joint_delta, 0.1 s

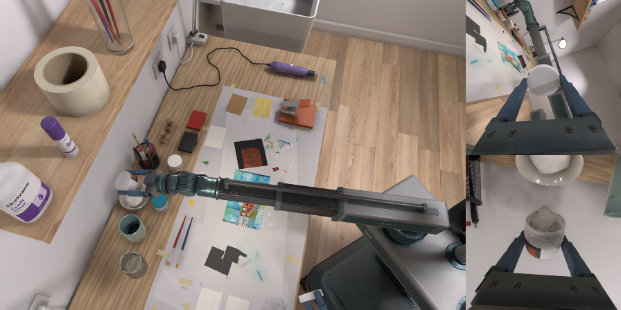R joints 38 168 168 -2 -15 2, 811 -767 151, 75 -60 -27, 62 78 1, 66. L joints -9 59 43 90 -96 165, 486 -140 216, -26 -97 0, -25 7 97, 66. Torso joints 486. Camera 741 -158 1252, -25 -41 -88, -87 50 1

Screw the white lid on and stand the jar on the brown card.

R501502502492557506490 L500500500500500500490
